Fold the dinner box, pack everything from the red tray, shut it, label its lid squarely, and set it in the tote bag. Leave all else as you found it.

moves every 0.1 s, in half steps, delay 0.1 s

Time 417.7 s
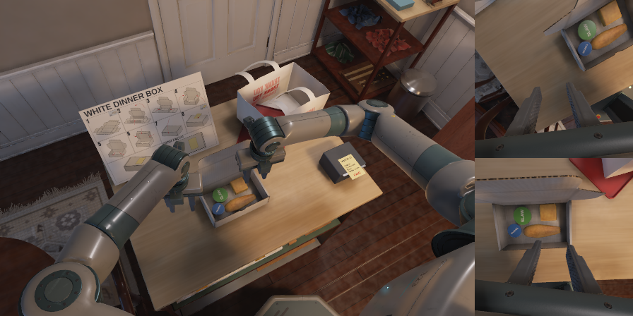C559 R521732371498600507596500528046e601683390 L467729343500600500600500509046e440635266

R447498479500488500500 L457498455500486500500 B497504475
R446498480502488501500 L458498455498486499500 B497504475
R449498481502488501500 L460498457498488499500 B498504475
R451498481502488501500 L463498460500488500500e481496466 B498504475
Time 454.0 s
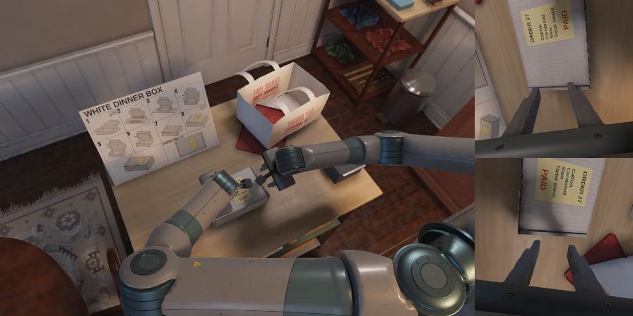C559 R535762386489595529456469584050e625709385 L481757359484595525543530415050e470646273

R499542504 L478576488
R492528498 L504560499500500500500
R486514492 L519532507
R482502489 L520508510
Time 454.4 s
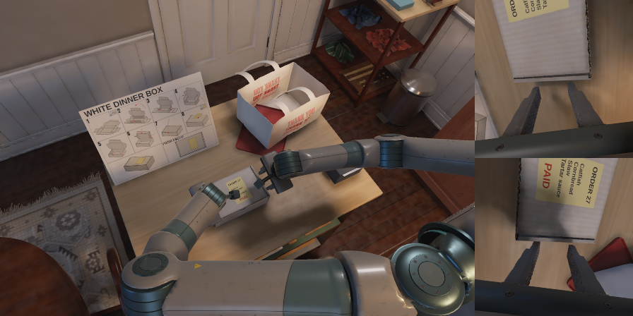C559 R533769387489595529455469584050e624711384 L477769357483595525543530415050e470651276

R486498490 L519498507
R488498492 L517496507
R490494491 L517494507
R490478491 L519478507
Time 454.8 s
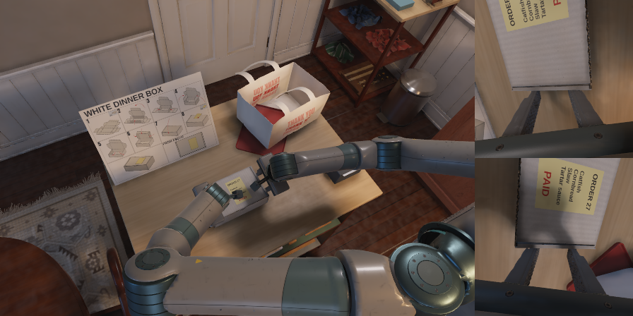C559 R531769386489595529455469584051e622710382 L479769358482595525544531415050e470651278

R489454493 L518454509
R490412499503498505500 L521412514506500502500
R494376507506496508500 L526378519510498503500e496454468
R502356517510496509500 L534356528512496503500e497450472
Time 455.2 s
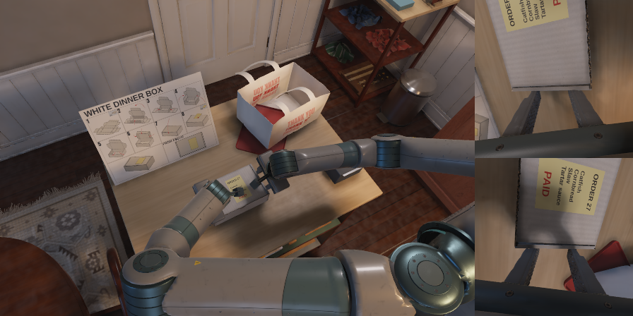C559 R531759387488594531454467583051e622707386 L479758358480594526544533416050e470647274

R509352527510496509500e494444552 L542352538512496503500e497450487
R517360544510496509500e504422578 L549360555511496505500e499458512
R526368559510494509500e517400600 L558370569511496505500e500460539
R536380574510494509500e532390610 L566382584513496506500e501462566
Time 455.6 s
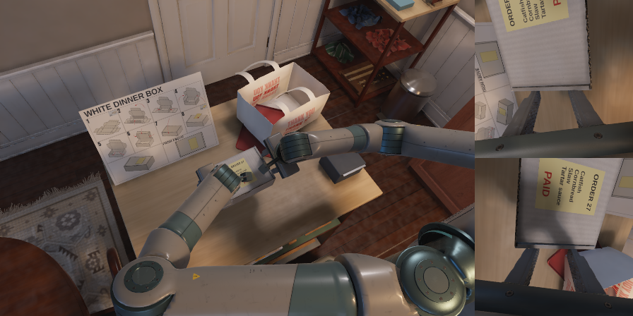C559 R535736395484592537453460579051e624696398 L484735365476592531545539420050e470639273

R542392584508496508500e543398601 L573392596512496503500
R542408596508496508500e558420586 L575406607512496503500
R542424607510494509500e566440572 L572422619514496504500
R537444618510494511500 L567444628513496506500
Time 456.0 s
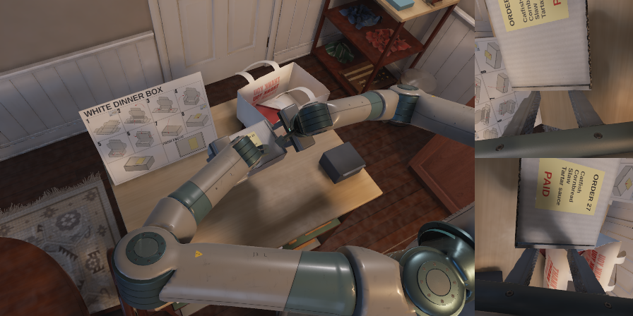C559 R542722410480589541453455576051e634682415 L492721379472589535545545423051e471633288

R533462625510494509500 L564462637513496506500
R531474631510494509500 L561474641513496506500
R531482633510494509500 L560480645513496506500
R529484632510494509500 L560484645515496506500
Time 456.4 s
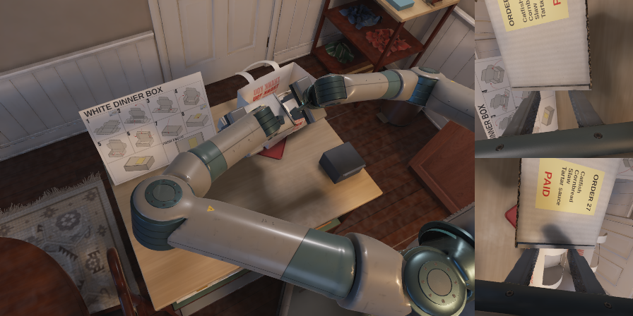C559 R550716436474585546453447571051e649677424 L500716403467586540546552427051e476632310

R529484632510494509500e562492523 L560484645515496506500e560506632
R529484630510494509500e557496518 L561484643515498504500e565506627
R529484630510494509500 L560482645515498504500e574506626
R529484632510494509500 L560484645513496506500
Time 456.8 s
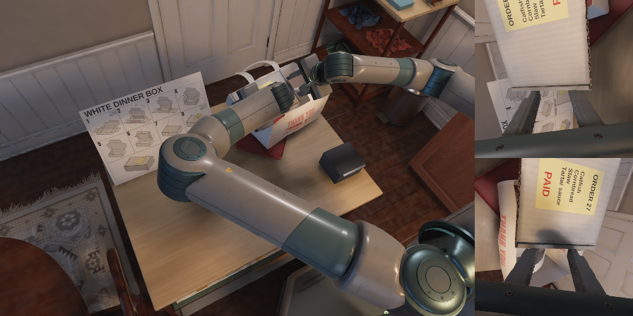C559 R556715461470581550453442566051e660676428 L507714427463582544545558432051e485633331

R529484632510494509500 L559484644515496506500
R528486634510494509500 L559484644515496506500
R528486628510494509500 L558484640515496506500
R521488605509494506500 L551486617
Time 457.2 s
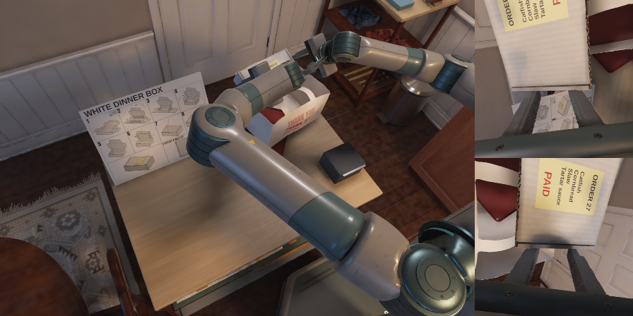C559 R561713482466577553454437562051e668673430 L513713447459578547545563436051e499636349

R515488576507496506500 L544488591510498503500
R502490538505496505500 L531488554
R493490511
hold
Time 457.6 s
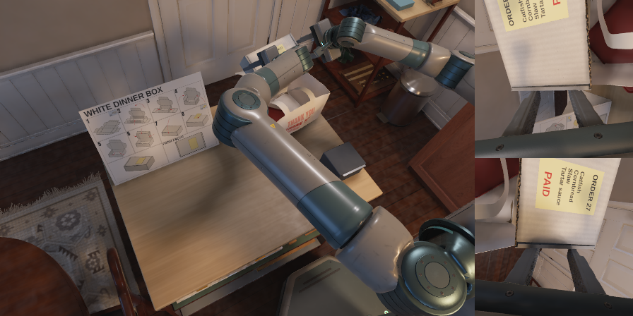C559 R565713497463575555454434559051e671672431 L518713461456575549544566439051e506637356

hold
hold
R489496487
R489508489505498505500 L514506508508500502500
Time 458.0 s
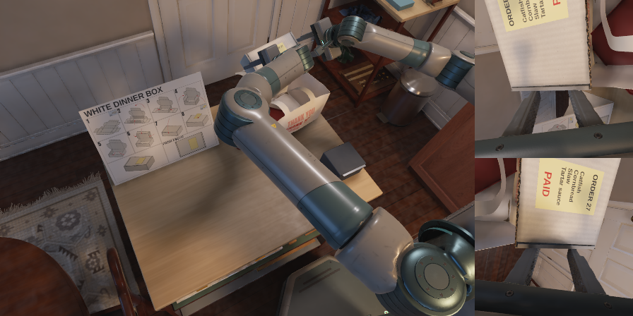C559 R565712497463574556455433559051e671672431 L518712461456575550544566439051e506638356

R487528488512498509500e495516497 L512528509514500508500e513528512
R486550490517498513500e513550483 L512550509520500512500e516546510
R486564490521498516500 L512562508524502513500e517558513
R487570488519496515500 L515566506522502512500
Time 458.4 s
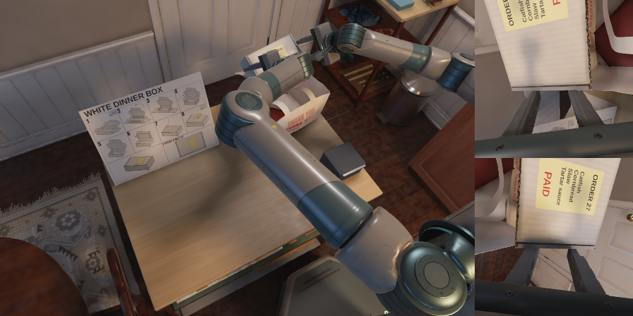C559 R565719498459567562459426553051e674678429 L517720462452567556540574445051e507643357

R488570484515496514500 L516566502518502509500
R491560479 L519558497
R497546472505498505500 L523546492508500502500
R503532466501498502500 L527532484502500501500
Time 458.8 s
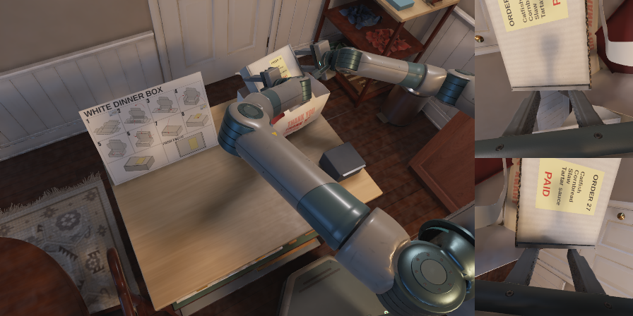C559 R565730498455561566462421548051e677688425 L518730462449561560536579450051e509652357

R510524455496498499500 L536524474499500498500
R516522448491498495500 L542516466494502492500
R519516443488498492500 L546512461490502489500e500498500
R516520446482498489500 L543518464483502485500e500494500
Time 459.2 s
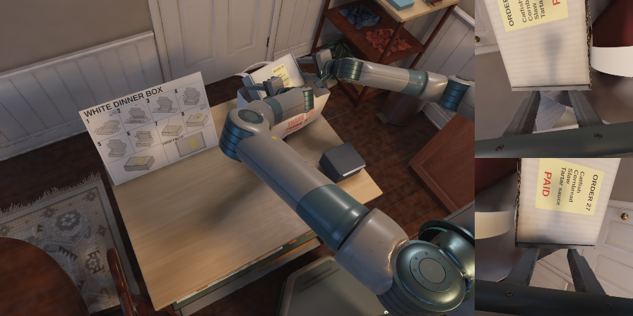C559 R570735492457564564461423550051e681690424 L522735456450564558538577448051e508654356

R510530457474498483500 L533528476477500479500e507492506
R498546470466498479500 L524544488468500473500
R490560483461498475500 L516558500465500470500
R484572490460498473500 L512570508463500467500
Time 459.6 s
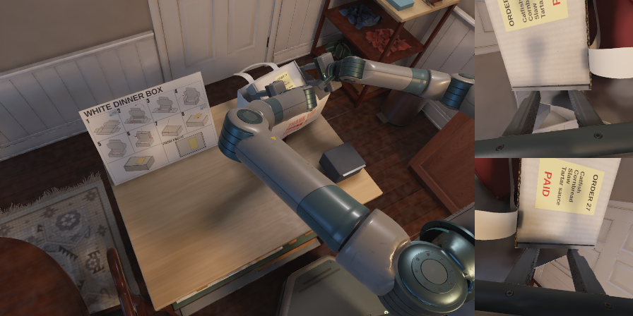C559 R573742488466578552452438562051e676686426 L525742452459578546546562436051e509654357

R481580493460498473500 L508580510463500467500
R481582493463498476500 L507584512467500470500
R481582495468498479500 L507582512472500474500
R483570493477498484500 L509570513480500480500
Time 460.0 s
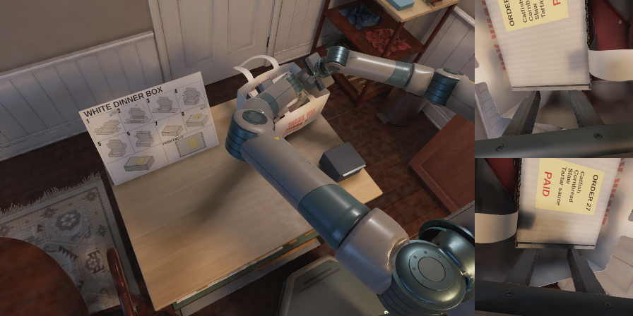C559 R571755490478591535444458572051e659683424 L524755453471591530554541426051e515661360

R483554493484500490500 L510552511487500486500
R484532491 L510532511
R486518490 L510518509
R487508488 L512508508
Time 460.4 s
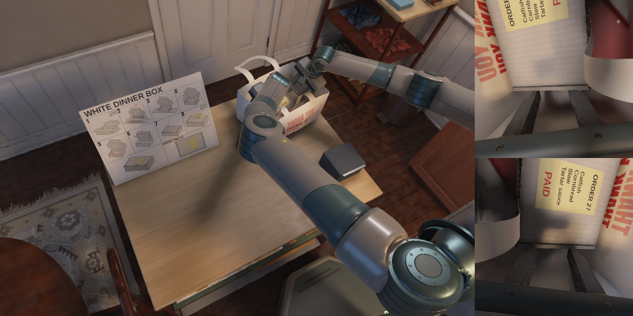C559 R571765491484595527442469575051e648683421 L523765455478595522556530423051e521667363

hold
hold
hold
hold
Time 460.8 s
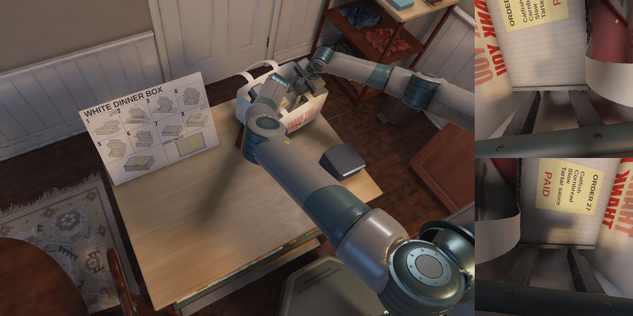C559 R571766491484595528442469575051e647683421 L523766455478595522556531423051e522668363

hold
hold
hold
hold
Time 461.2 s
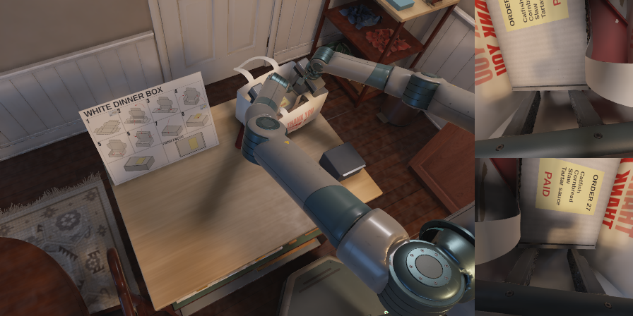C559 R570766491484595528442469575051e647683420 L523766455478595522556531423051e522668363

hold
hold
hold
hold
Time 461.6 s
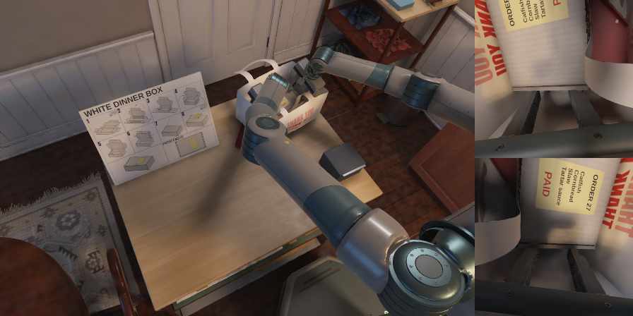C559 R570766491484595528442469575051e647683421 L523766455478595522556531423051e522668363

hold
R494498490 L508498500
R499498496 L502498494
R502496499 L498496493
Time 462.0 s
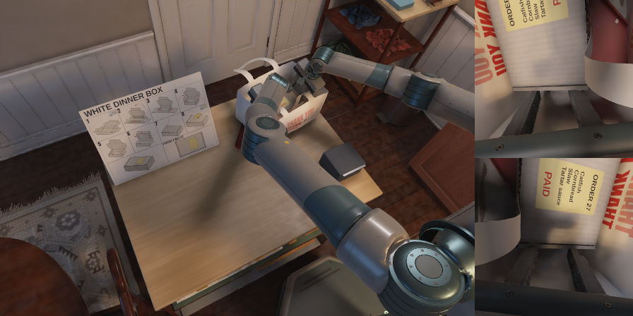C559 R570766491484595527442469575051e647683421 L523766455478595522556531423051e521668362

R506484500 L496486491e495490503
R509438498 L496440491e480460499
R510386494 L501388490e466428497
R510348492 L505348491e460410493
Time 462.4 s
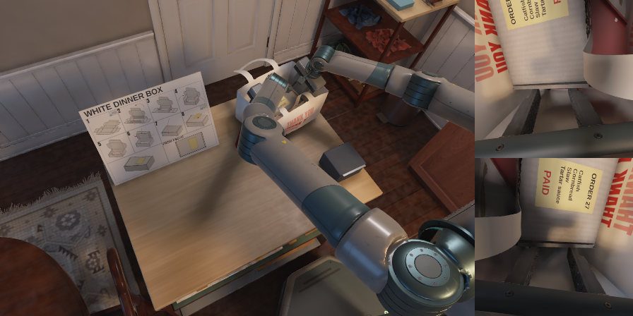C559 R571761491484595527442469575050e652681423 L522761454478595523557531424050e517662361

R509336488 L507334489e465404493
R511332489 L506334485e469406492
R519336484 L506338477e469410485
R547354471 L512354447
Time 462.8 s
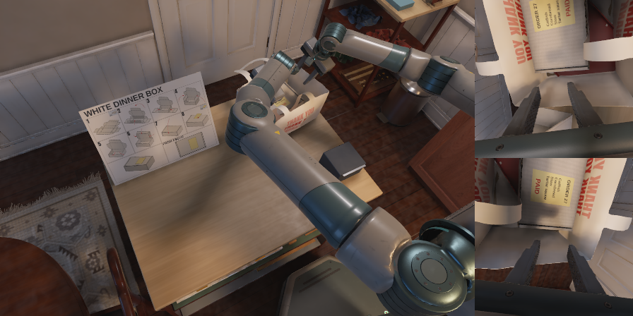C559 R572734490483595528442468575050e659670430 L523734452478595523556532424050e509645358

R578372457e590454528 L519372414
R606388444e614462524 L523388384
R613400441 L525400376
R585432454 L519432406
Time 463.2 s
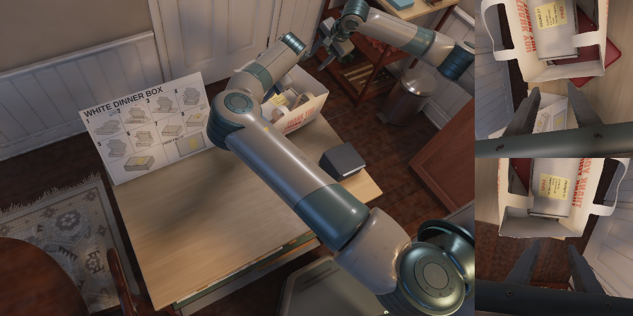C559 R587711482483594528442467575050e678663434 L527711436478595524556532424050e498631348

L510466449
hold
hold
hold
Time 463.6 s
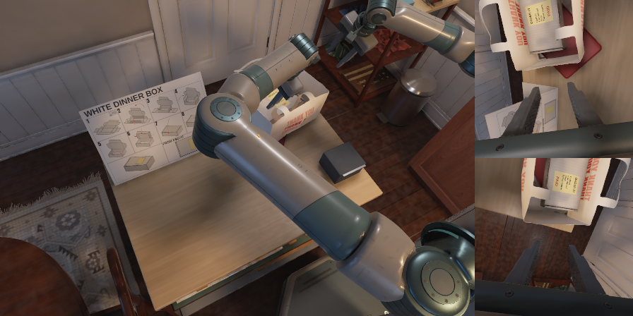C559 R593707479483595527442468575050e683662435 L528707430478595523557531424050e496629345

hold
R504494493 L504494493
hold
hold
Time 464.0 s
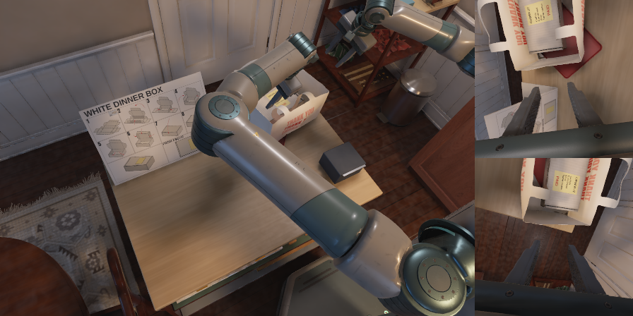C559 R593707479484595527442469575050e683662435 L528707430478595523557531424050e496628345

hold
hold
hold
hold
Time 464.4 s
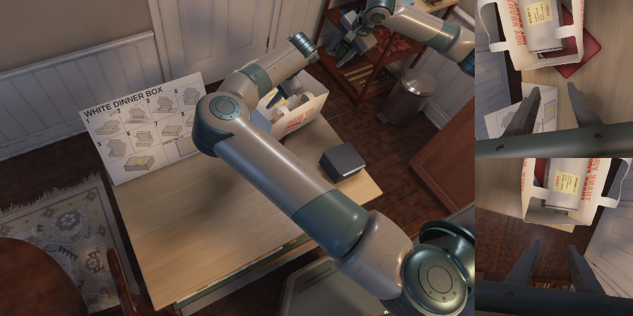C559 R593707479484595527442469575050e683662435 L528707430479595522557531424050e496628345

hold
hold
hold
hold
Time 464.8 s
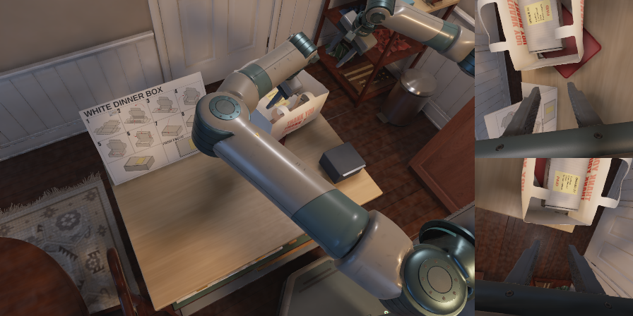C559 R593707479484595527442469575050e683662435 L528707430478595523557531424050e496628345

hold
hold
hold
hold
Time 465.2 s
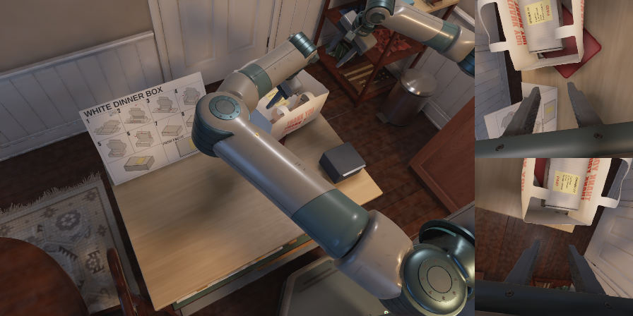C559 R593707479484595527442469575050e683662435 L528707430478595522557531424050e496628345

hold
hold
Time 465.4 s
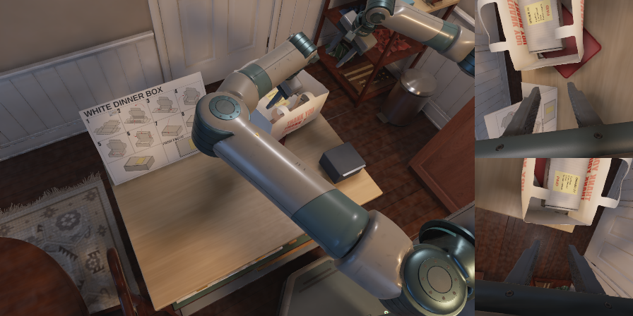C559 R593707479484595527442469575050e683662435 L528707430478595522557531424050e496628345

hold
hold
hold
hold
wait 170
done
